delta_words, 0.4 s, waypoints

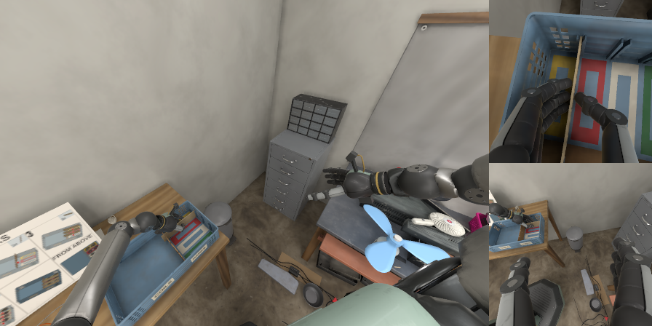R 257 410 372, -59 62 51, 70 8 71, 126, tips 0 -75 145, 23 74 147, 0 74 147, -23 74 147. L -330 775 444, 22 86 46, 81 11 -58, 5, tips 0 15 143, 23 -7 146, 0 -8 145, -23 -8 146. Base. Camera 816, 0 64 77, 100 0 0

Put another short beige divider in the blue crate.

R right 0 L up 18 open 10t500502501i500492501m500493501r500493501 B500500500
